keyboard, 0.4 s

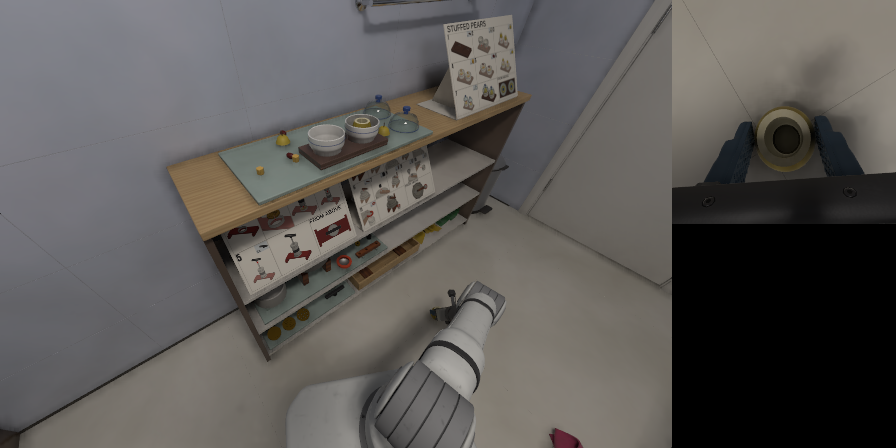R 478 1145 589, -10 84 54, 99 1 16, 51. Camera 1194, 0 70 72, 100 0 0

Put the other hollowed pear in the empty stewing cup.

> d1 r12 w1 x2
